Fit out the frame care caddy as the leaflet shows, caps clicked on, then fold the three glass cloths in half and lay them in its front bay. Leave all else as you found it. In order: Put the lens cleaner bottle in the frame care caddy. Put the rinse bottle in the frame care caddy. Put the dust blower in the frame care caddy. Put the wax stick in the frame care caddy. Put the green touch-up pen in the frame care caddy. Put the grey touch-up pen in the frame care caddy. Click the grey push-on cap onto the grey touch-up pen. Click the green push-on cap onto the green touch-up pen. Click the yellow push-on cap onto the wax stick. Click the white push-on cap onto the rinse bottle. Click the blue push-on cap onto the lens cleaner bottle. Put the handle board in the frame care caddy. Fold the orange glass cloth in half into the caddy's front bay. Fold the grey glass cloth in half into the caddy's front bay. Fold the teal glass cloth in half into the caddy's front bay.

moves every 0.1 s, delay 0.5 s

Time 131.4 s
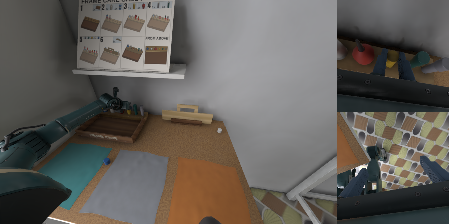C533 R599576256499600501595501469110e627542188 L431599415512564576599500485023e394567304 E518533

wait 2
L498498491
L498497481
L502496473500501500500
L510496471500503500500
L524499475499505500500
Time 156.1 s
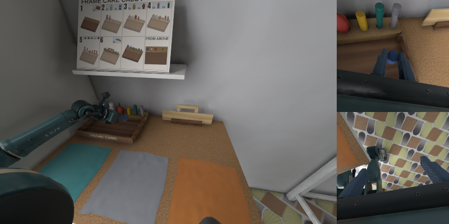C533 R599576256499600501595501469110e627542188 L435592381536564568588500453023e378569280 E518533

L468497519500484500500
L468497519500484500500
L468497519500484500500
L467497519500484500500
L466497520501484500500
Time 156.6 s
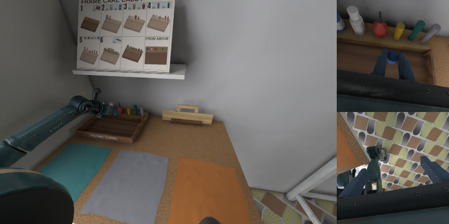C533 R599576256499600501595501469110e627542188 L418591392514564575598500481023e381571284 E518533

L466497522501484501500
L469497522500485501500
L479498521500490500500
L488499518
L493500515501499500500
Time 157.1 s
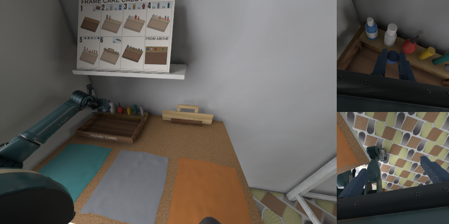C533 R599576256499600501595501469110e627542188 L400589403492565576599500511023e386573291 E518533

L495500512
L498500507
hold
hold
L499501501
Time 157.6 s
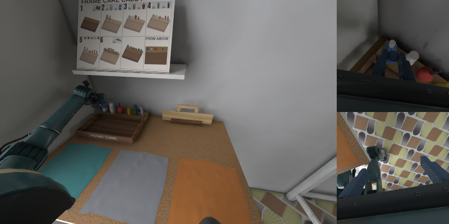C533 R599576256499600501595501469110e627542188 L388589414478564573596500529023e394573301 E518533

L498501504
L499501506499499500500
L498500507
L497500508500500501500
L497501508
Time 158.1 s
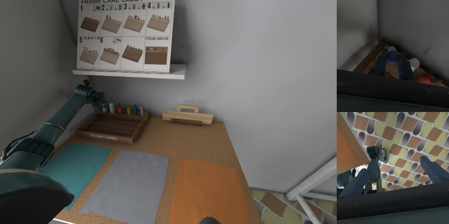C533 R599576256499600501595501469110e627542188 L387589416478564574596500529023e396572303 E518533

L498501507
L498500505
L498500504
L499500503
hold
